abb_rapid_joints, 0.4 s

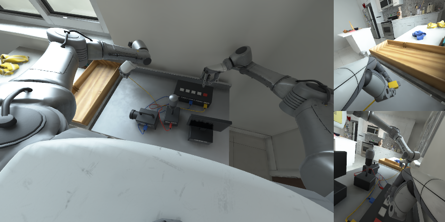R joints 62 37 -74 51 -41 78 98, 616 -88 161, -38 20 -90, -10 96 25, 0, tips 22 48 87, 19 52 134, 6 47 80, -11 44 71. L joints 67 51 -91 79 78 -101 -158, 634 455 99, 19 31 -93, 86 -50 0, 6, tips 16 -34 134, 17 -65 135, 7 -48 71, -11 -45 63. Torso joints 812. Base. Head 15 62. Camera 120 17 691, 45 12 -89, 25 -97 0
T_ROB_R: MoveAbsJ [62.2,36.7,-74.3,51.2,-41.3,78.3,97.8], vmax, fine, tool0;
T_ROB_R: g_MoveTo 0.0;
T_ROB_R: Set_thumb [22.5,47.6,86.9];
T_ROB_R: Set_index [18.5,51.7,134.5];
T_ROB_R: Set_middle [6.5,47.5,80.0];
T_ROB_R: Set_ring [-10.7,43.6,71.2];
T_ROB_L: MoveAbsJ [67.1,51.0,-91.4,79.5,77.5,-101.2,-158.0], vmax, fine, tool0;
T_ROB_L: g_MoveTo 6.4;
T_ROB_L: Set_thumb [15.8,-33.8,134.3];
T_ROB_L: Set_index [16.8,-65.0,135.2];
T_ROB_L: Set_middle [7.3,-47.6,70.9];
T_ROB_L: Set_ring [-10.7,-45.4,62.8];
Set_torso [812.0];
Set_base [0.0,0.0,0.0];
Set_head [14.5,62.1];

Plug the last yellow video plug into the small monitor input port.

T_ROB_R: Set_thumb [22.1,47.5,86.9];
T_ROB_R: Set_index [18.4,51.4,134.8];
T_ROB_R: Set_middle [6.4,47.5,79.9];
T_ROB_R: Set_ring [-10.8,43.6,70.9];
T_ROB_L: MoveAbsJ [74.7,52.7,-97.7,88.6,78.2,-100.0,-160.3], vmax, fine, tool0;
T_ROB_L: g_MoveTo 0.0;
T_ROB_L: Set_thumb [18.8,-66.0,120.8];
T_ROB_L: Set_index [22.7,-33.9,120.1];
T_ROB_L: Set_middle [7.3,-48.6,68.1];
T_ROB_L: Set_ring [-10.7,-46.1,61.3];
Set_base [0.0,-0.1,0.0];
